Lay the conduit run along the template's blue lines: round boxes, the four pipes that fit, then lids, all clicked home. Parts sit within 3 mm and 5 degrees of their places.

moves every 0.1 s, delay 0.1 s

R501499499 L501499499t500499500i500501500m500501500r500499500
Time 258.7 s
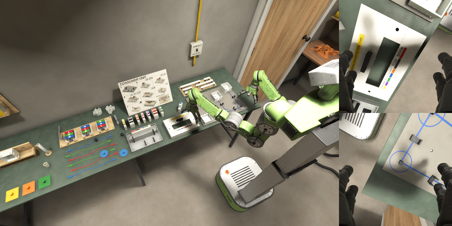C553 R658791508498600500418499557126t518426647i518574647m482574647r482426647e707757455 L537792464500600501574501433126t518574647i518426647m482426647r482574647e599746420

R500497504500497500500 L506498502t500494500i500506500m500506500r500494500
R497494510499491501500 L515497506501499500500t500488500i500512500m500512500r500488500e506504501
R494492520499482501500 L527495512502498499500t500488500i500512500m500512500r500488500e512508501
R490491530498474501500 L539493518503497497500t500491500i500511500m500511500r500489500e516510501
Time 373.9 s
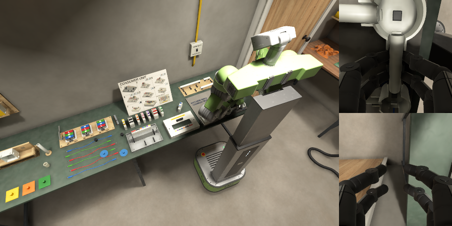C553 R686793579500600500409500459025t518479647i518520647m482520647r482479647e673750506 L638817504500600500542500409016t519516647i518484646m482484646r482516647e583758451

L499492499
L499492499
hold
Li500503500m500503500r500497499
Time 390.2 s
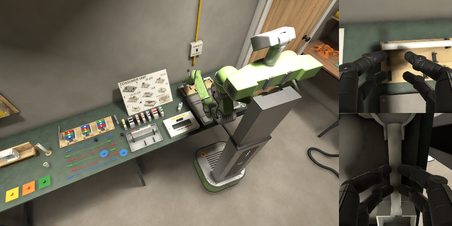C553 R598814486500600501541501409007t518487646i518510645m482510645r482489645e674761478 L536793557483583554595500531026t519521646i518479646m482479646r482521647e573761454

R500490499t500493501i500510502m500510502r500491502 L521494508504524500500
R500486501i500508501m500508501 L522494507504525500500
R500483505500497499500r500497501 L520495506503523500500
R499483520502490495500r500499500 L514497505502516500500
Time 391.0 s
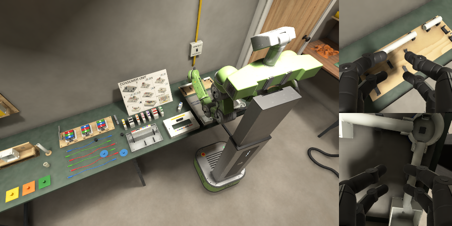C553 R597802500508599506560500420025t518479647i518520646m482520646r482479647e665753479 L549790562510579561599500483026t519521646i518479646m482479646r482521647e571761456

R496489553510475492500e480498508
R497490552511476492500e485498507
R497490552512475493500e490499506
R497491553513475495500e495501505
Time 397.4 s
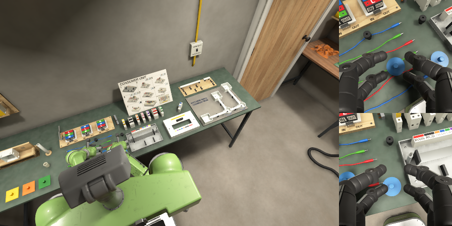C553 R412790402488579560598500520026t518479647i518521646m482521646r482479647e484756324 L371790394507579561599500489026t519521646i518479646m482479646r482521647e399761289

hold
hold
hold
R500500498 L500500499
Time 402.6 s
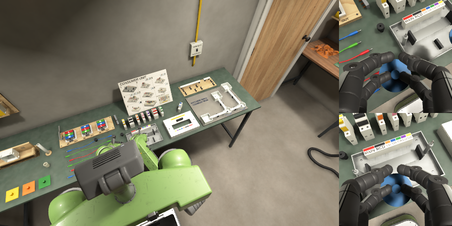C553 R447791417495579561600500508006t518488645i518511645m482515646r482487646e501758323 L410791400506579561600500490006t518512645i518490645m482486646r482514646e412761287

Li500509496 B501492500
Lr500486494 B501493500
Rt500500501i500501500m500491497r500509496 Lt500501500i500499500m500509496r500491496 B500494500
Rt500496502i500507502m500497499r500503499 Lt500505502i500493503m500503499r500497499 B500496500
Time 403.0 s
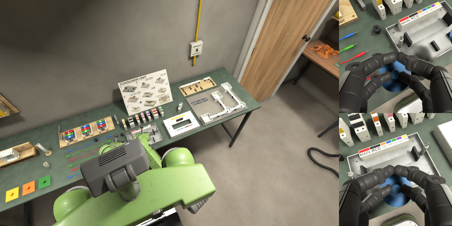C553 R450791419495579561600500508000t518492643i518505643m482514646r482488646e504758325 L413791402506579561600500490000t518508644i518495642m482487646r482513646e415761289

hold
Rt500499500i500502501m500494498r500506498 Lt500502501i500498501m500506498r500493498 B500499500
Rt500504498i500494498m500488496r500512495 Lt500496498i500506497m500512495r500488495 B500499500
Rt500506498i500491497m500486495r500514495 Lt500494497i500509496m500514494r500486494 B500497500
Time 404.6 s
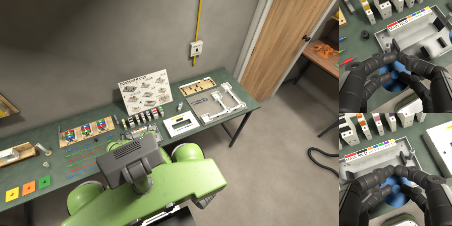C553 R460791423495579561600500508000t518492644i518506643m482515646r482488646e514758329 L423791406506579561600500490000t518508643i518495642m482487646r482513646e425761293

Rt500499500i500502501m500494498r500506498 B500493500
Rt500505498i500494497m500488495r500512495 Lt500499500i500501500m500509497r500491497 B500494500
Rt500507497i500491496m500486494r500514494 Lt500494497i500508496m500514494r500486494 B500496500
Rt500505498 Lt500494498i500509496m500514495
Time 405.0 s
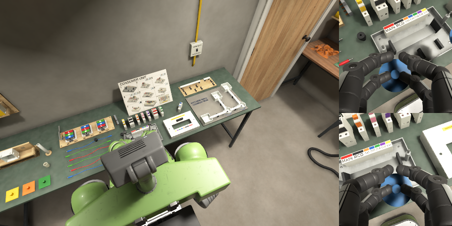C553 R463791424495579561600500508000t518492644i518507643m482515646r482488646e517758330 L426791407506579561600500490004t518511645i518491644m482487646r482513646e428761295

Rt500502499i500497498m500488495r500512495 L500499499 B500499500
Rt500495502i500506502m500497499r500503499 Lt500499500i500502499m500512495r500488495 B500498500
Lt500505502i500493503m500503499r500497499 B500497500
Rt500496501r500504499 B501496500
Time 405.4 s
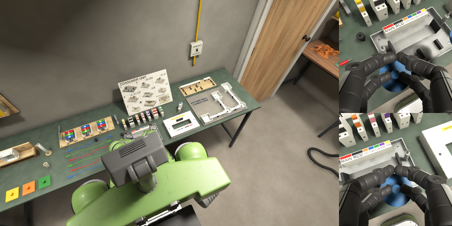C553 R463791424495579561600500508001t518491644i518508643m482515646r482487646e517758331 L426791408506579561600500490000t518508644i518495642m482487646r482513646e429761295

Rt500503499i500497499m500490497r500510496 Li500495502m500504499r500496499 B501494500
Rt500507497i500491496m500486495r500514494 Lt500497499i500504498m500510496r500490496 B500493500
Lt500493497i500509496m500514494r500486494 B500492500
Ri500494498 Lt500494497r500486494 B500491500
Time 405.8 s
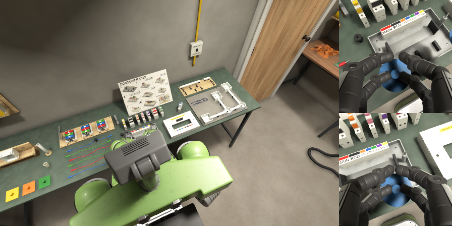C553 R465791426495579561600500508000t518492644i518506643m482514646r482488646e519758332 L428791409506579561600500490004t518511645i518491644m482487646r482513646e431761296

Rt500498501i500502502m500493498r500507498 B500490500
Rt500495502i500506503m500497499r500503499 Lt500502501i500498501m500507498r500493498 B500490500
Rm500497499 Lt500505502i500493502m500503499r500497499 B501490500
Rt500499500i500501500m500494498r500507497 B501490500
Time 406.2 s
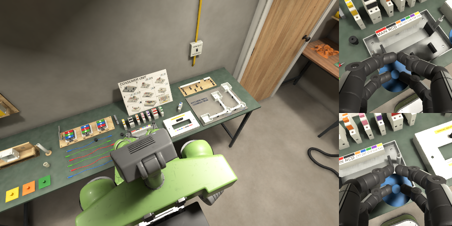C553 R469791427495579561600500508003t518490645i518508644m482515646r482487646e523758333 L432791411506579561600500490000t518509644i518494643m482487646r482513646e435761298

Rt500505498i500493497m500488495r500513495 Lt500501501i500498501m500507498r500493498 B500490500
Rt500507497i500491496m500486494r500514494 Lt500495498i500507498m500512495r500487495 B500491500
Rt500505498i500493497 Lt500494497i500509496m500514494r500486494 B500492500
Rt500502499i500497498m500488495r500512495 Li500507497 B500493500
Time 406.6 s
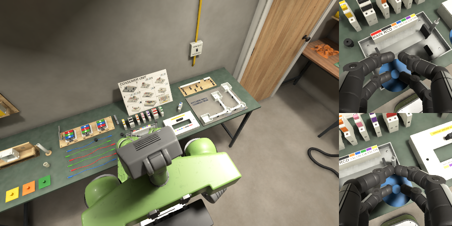C553 R473791429495579561600500508000t518492644i518505643m482514646r482488646e527758335 L436791413506579561600500490000t518509644i518493643m482487646r482513646e438761299

Rt500495502i500506502m500497499r500503499 Lt500498499 B500495500
Lt500502501i500497501m500507497r500493497 B500496500
Rt500497502r500504499 Lt500505502i500493503m500503499r500497499
Rt500503499i500497499m500490497r500510496
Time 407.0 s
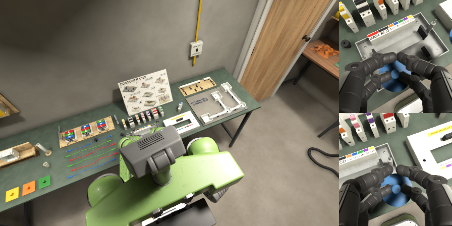C553 R475791430495579561600500508005t518489645i518510644m482515646r482487646e529758336 L438791413506579561600500490000t518509644i518494643m482487646r482513646e441761301

Rt500507497i500491496m500486495r500514494 Lt500501500i500499500m500507497r500492497 B500499500
Lt500495498i500508497m500513495r500487495 B500497500
Ri500495498 Lt500494497i500509496m500514494r500486494 B500495500
Rt500497501i500503502m500494498r500506498 Lt500495498 B500494500
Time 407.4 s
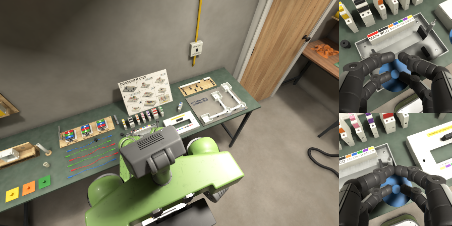C553 R475791430495579561600500508000t518493644i518506642m482514646r482488646e530758337 L439791413506579561600500490000t518509644i518493643m482487646r482513646e441761301

Rt500495502i500506503m500497499r500503499 Li500503499m500513495 B501493500
Ri500506502 Lt500503502i500496502m500506498r500494498 B501492500
Rt500501500i500501500m500493497r500508497 Lt500505502i500493503m500503499r500497499 B500491500
Rt500506498i500493497m500487495r500513495 Lt500504502i500495502m500504499r500496499 B500490500
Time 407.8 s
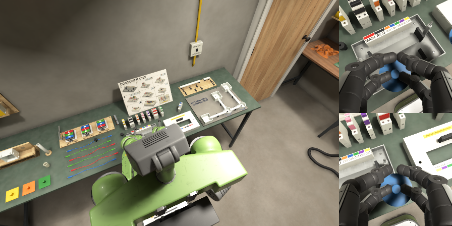C553 R479791432495579561600500508006t518488645i518511645m482515646r482487646e532758338 L442791415506579561600500490000t518509644i518494643m482487646r482513646e444761302

Rt500507497i500491496m500486495r500514494 Lt500498499i500502499m500510496r500490496 B500489500
Rt500504498m500487495 Lt500494497i500508496m500514494r500486494 B500489500
Rt500501499i500498499m500489496r500511495 B500490500
Rt500495502i500506502m500497499r500503499 Lt500497499i500505498m500513495 B501491500
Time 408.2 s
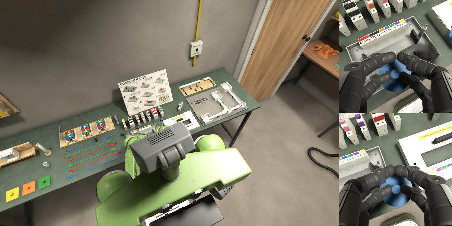C553 R483791434495579561600500508000t518493644i518506643m482514646r482488646e537758340 L446791417506579561600500490000t518508643i518494642m482487646r482513646e448761304

Lt500499500i500501500m500511496r500489496 B501491500
Rt500497502i500504502m500496499r500505499 Lt500505502i500493503m500503499r500497499 B500492500
Rt500503499i500496499m500490497r500511496 Lt500505502 B500494500
Rt500507497i500491496m500486494r500514494 Lt500503502i500496502m500504499r500496499 B500495500
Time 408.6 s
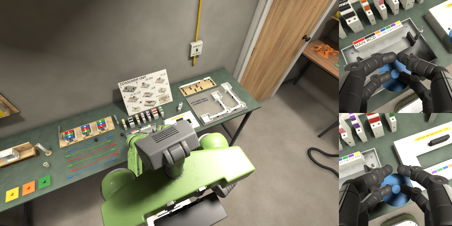C553 R486791436495579561600500508006t518489646i518511645m482515646r482487646e540758342 L449791419506579561600500490002t518510644i518492644m482486646r482513646e451761306

Rt500506497 Lt500497499i500504498m500510496r500490496 B500496500
Lt500493497i500509496m500514494r500486494
Rt500497501i500504502m500495498r500505498
Rt500495502i500506503m500497499r500503499 Lt500497499i500505498m500513495 B500499500
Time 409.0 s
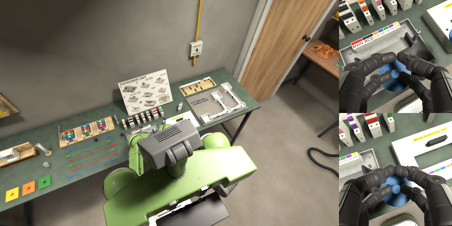C553 R487791436495579561600501508000t518493644i518506642m482514646r482488646e542758342 L451791419506579561600500490000t518508643i518494642m482487646r482513646e453761306

Lt500500501i500501500m500510496r500490496 B500497500
Rt500501500i500499500m500492498r500508497 Lt500505502i500493503m500503499r500497499 B500495500
Rt500506497i500492496m500487495r500514494 B500494500
Ri500491496m500486495 Lt500503501i500496502m500505499r500495499 B500492500
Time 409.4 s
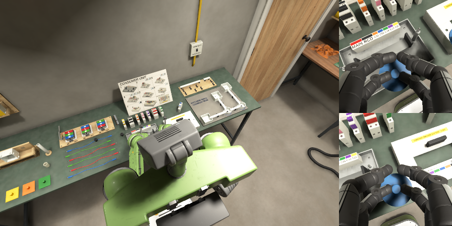C553 R488791436495579561600500508004t518490645i518510645m482515646r482487646e542758343 L451791419506579561600500490002t518510645i518492644m482487646r482513646e454761307

Lt500497499i500505498m500511496r500489496 B500491500
Rt500501500i500499500m500490496r500510496 Lt500494497i500509496m500514494r500486494 B501490500
Rt500495502i500506502m500497499r500503499 B501490500
B500490500
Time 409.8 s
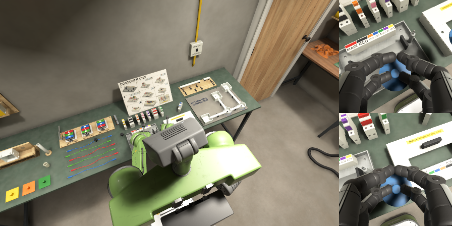C553 R492791438495579561600500508000t518492644i518506643m482514646r482488646e546758344 L455791421506579561600500490000t518508644i518495643m482487646r482512646e457761308

Rt500497501i500504501m500495498r500505498 Lt500500501i500501500m500510496r500490496 B500490500
Rt500504499i500496499m500489496r500511496 Lt500505502i500493503m500503499r500497499 B500490500
Rt500507497i500491496m500486494r500514494 B500491500
Lt500502500i500496501m500505498r500495498 B500491499
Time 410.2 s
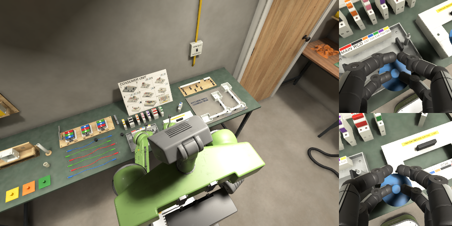C553 R496791440495579561600500508002t518491645i518509644m482514646r482487646e550758346 L459791423506579561600500490002t518510645i518492644m482487646r482513646e461761310

Ri500495498 Lt500496499i500505498m500511496r500489496 B501492499
Rt500497501i500504502m500495498r500505498 Lt500493497i500509496m500514494r500486494 B500494500
Rt500495502i500506502m500497499r500503499 Lt500495498 B500495501
Ri500506502 Lm500513495 B500496500
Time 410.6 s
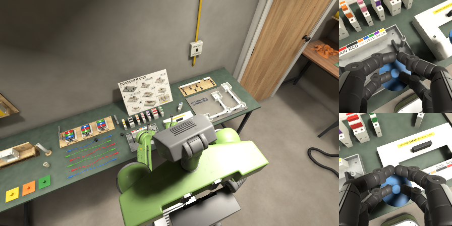C553 R499791441495579561600501507000t518492644i518507643m482515646r482487646e553758347 L462791425506579561600500490000t518508643i518494643m482487646r482512646e464761312

Rt500501500i500499500m500492498r500508497 Lt500504502i500495502m500505499r500495499
Rt500506498i500492497m500487495r500514495 Lt500505502i500493502m500503499r500497499
Rt500506497i500491496m500486494r500514494 Li500494502m500503499 B500499500
Rt500504498 Lt500499500i500501500m500508497r500492497 B500497500
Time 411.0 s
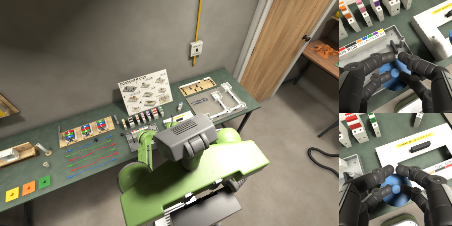C553 R500791442495579561600500507000t518492644i518506643m482514646r482488646e554758348 L463791425506579561600500490005t518511645i518491644m482487646r482513646e465761312

Rt500499500i500501500m500491496r500509496 Lt500494497i500509496m500514494r500486494 B500495500
Rt500495502i500506503m500497499r500503499 Li500509496 B500493500
Lt500496498i500506497 B500492500
Rt500498501i500503501m500495498r500505498 Lt500501501i500499501m500509497r500491497 B501491500
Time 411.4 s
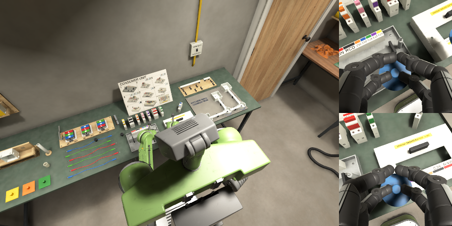C553 R502791442495579561600500507002t518490644i518508644m482515646r482487646e556758348 L465791426506579561600500490000t518508643i518495642m482487646r482512646e467761313

Rt500504498i500495497m500489496r500511495 Lt500505502i500493503m500502499r500498499 B501491500
Rt500507497i500491496m500486495r500514494 B500490500
Lt500499500i500499500m500508497r500492497 B500490500
Rt500503499 Lt500494498i500508497m500514494r500486494 B500490500
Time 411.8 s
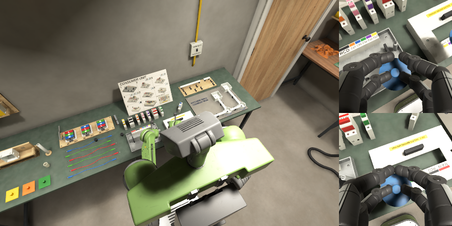C553 R505791444495579561600500507000t518492643i518506642m482514646r482488646e559758350 L468791428506579561600500490007t518512645i518490644m482487646r482513646e470761315

Rt500496502i500505502m500496499r500504499 B500490500
Rt500495502i500506502m500497499r500503499 Lt500495498i500508497m500514494r500486494 B500490500
Ri500506502 Lt500499500i500501500m500510497r500490497 B501491500
Rt500502500i500499500m500492497r500509497 Lt500504501i500495502m500503499r500497499 B501493500
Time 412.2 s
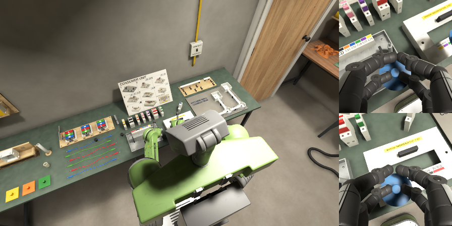C553 R509791446495579561600500507004t518489645i518509644m482515646r482487646e563758352 L473791429506579561600500490000t518508644i518495643m482488646r482512646e474761316

Rt500507497i500492496m500486494r500514494 B500494500
Ri500491496 Lt500502501i500498501m500506498r500494498 B500495500
Rt500504498 Lt500496499i500505498m500512495r500488495 B500496500
Rt500499501i500500501m500491497r500509497 Lt500493498i500508496m500514494r500486494
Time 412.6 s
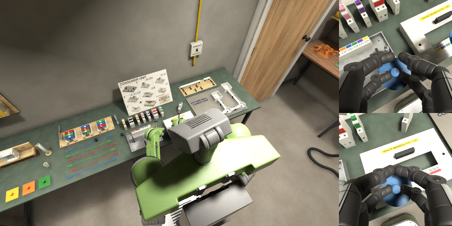C553 R512791447495579561600500507000t518493643i518506642m482514646r482488646e566758353 L475791431506579561600500490004t518511645i518491644m482487646r482512646e477761318

Rt500495502i500506503m500497499r500503499 Lm500514494r500486494
Li500505498 B500499500
Rt500499500i500502501m500494498r500506498 Lt500504501i500495502m500503499r500497499 B500497500
Rt500504498i500494497m500488495r500512495 B500495500
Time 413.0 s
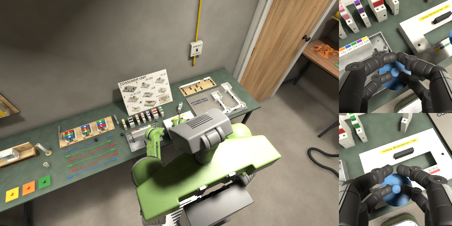C553 R512791447495579561600500507005t518489645i518510645m482515646r482487646e566758354 L475791431506579561600500490000t518507644i518495643m482488646r482512646e478761318

Rt500506497i500491496m500486494r500514494 Li500495502 B500493500
Rt500505498m500486495 Lt500498499i500503499m500509496r500490496 B500492500
Ri500496498m500487495 Lt500494497i500509496m500514494r500486494 B500491500
Rt500496502i500507502m500497499r500503499 Lt500494498 B501491500
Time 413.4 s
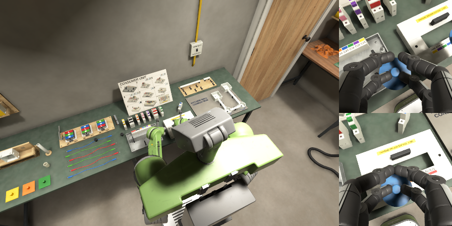C553 R515791449495579561600500507000t518492643i518505643m482514646r482488646e569758355 L478791432506579561600500490002t518510644i518492644m482488646r482512646e480761319

Li500506498 B501490500
Ri500506502m500497499 Lt500500501i500499501m500508498r500492497 B500490500
Rt500502499i500497499m500491497r500509496 Lt500504502i500494503m500503500r500497499 B500490500
Rt500506497i500491497m500486495r500514494 Li500495502m500503499 B500490500
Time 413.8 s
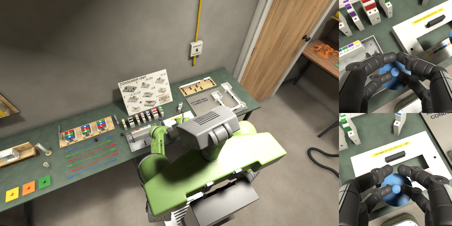C553 R519791451495579561600500507007t518489645i518511644m482515646r482487646e572758356 L482791434506579561600500490000t518508644i518494643m482488646r482512646e484761321

Lt500503502i500495503m500501500r500500501 B500490500
Li500497502m500501500r500500501 B500491500
Rt500499501i500501501m500492497r500508497 Lt500501501 B501493500
Rt500495502i500506502m500497499r500503499 B500494500
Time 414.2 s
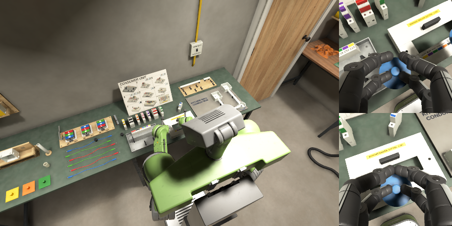C553 R523791452495579561600500507000t518493643i518506643m482514646r482488646e576758358 L486791435506579561600500490007t518512646i518488647m482487647r482513647e488761322

Ri500506502 B500495500
Rt500499500i500502500m500494498r500506498
Rt500505498i500494497m500488495r500512495 B500499500
Rt500507497i500491496m500486494r500514494 B500499500
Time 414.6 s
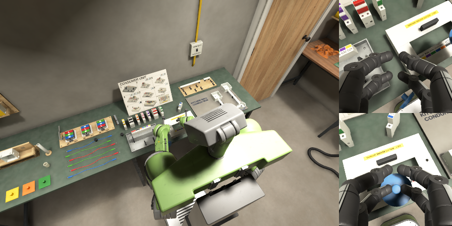C553 R524791453495579561600500507005t518489645i518510644m482515646r482487646e578758359 L487791436506579561600500490008t518512647i518488647m482488647r482512647e489761323

Rt500505498i500493497m500487495 B500498500
Rt500502499i500497499r500512495 B500496500
Rt500495502i500506503m500497499r500503499 B500495500
B501493500
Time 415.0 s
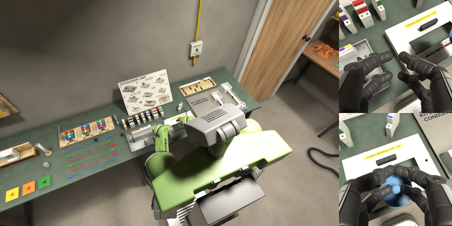C553 R525791453495579561600500507000t518493643i518506642m482514645r482488646e579758359 L488791436506579561600500490008t518512647i518488647m482488647r482512647e490761324

Rt500496502i500505502r500504499 B501492500
Rt500503499i500497499m500490497r500510497 B500491500
Rt500507497i500491496m500486495r500514494 B500491500
B500490500
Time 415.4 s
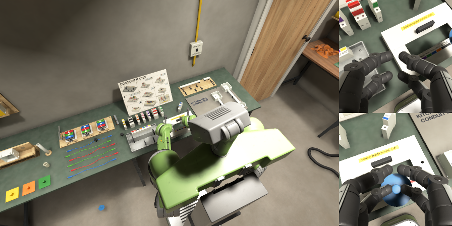C553 R528791455495579561600500507003t518490645i518509644m482515646r482488646e582758361 L491791438506579561600500490008t518512647i518488647m482488647r482512647e493761325

B500490500
Rt500498501i500502501m500493498r500507498 B500490500
Rt500495502i500506502m500497499r500503499 B500490500
B500490500
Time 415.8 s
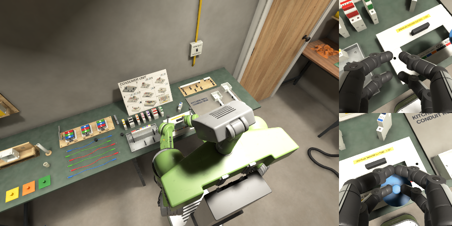C553 R532791456495579561600500507000t518492644i518506643m482515646r482488646e586758362 L495791440506579561600500490008t518512647i518488647m482488647r482512647e497761327

Rt500499500i500501500m500493497r500507497 B501491500
Rt500505498i500493498m500487495r500513495 B501493500
Rt500507497i500491496m500486494r500514494 B500494500
Rt500505498i500493497m500487495 B500496500
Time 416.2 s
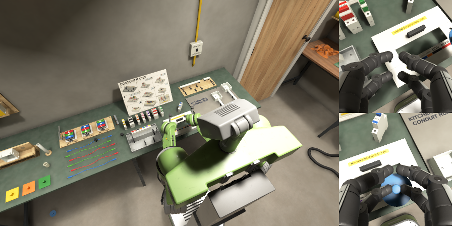C553 R535791458495579561600501507000t518491644i518507643m482514646r482488646e589758364 L498791442506579561600500490008t518512647i518488647m482488647r482512647e500761329

Ri500497499r500512495 B500497500
Rt500495502i500506502m500497499r500503499
hold
Rt500497502i500505502m500496499r500504499
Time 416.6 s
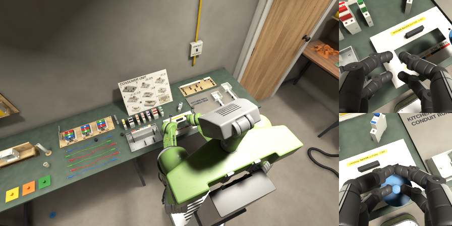C553 R536791458495579561600500507001t518491644i518507643m482515646r482487646e590758365 L499791442506579561600500490008t518512647i518488647m482488647r482512647e502761329

Rt500503499i500497499m500490497r500510496 B500499500
Rt500507497i500491497m500486495r500514494 B500498500
B500497500
B500497500
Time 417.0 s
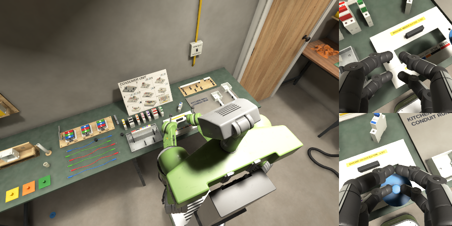C553 R536791459495579561600500507000t518493644i518506643m482514646r482488646e591758365 L500791442506579561600500490008t518512647i518488647m482488647r482512647e502761329

Rt500497501i500503501m500494498r500506498 B500497500
Rt500495502i500506502m500497499r500503499 B500496500
Ri500506502 B500495500
Rt500501500i500501500m500493497r500508497 B500495500
